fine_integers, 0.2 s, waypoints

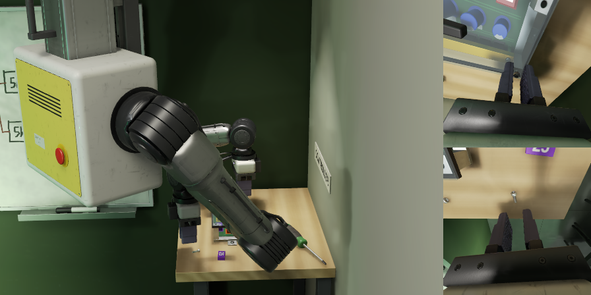R 279 57 51, 0 0 -100, -42 -91 0, 20. L 549 164 67, 0 0 -100, 49 87 0, 15. Base. Camera -624 -1296 884, 56 75 -34, 80 -61 -2
27900,5745,5129,-30660,6743,18,2032,54872,16446,6677,7962,30387,-11,1474,0,0,0

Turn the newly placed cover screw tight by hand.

27888,5723,5127,-30657,6741,14,2032,54809,16368,6677,100,31411,-9,1473,-13,-1,2
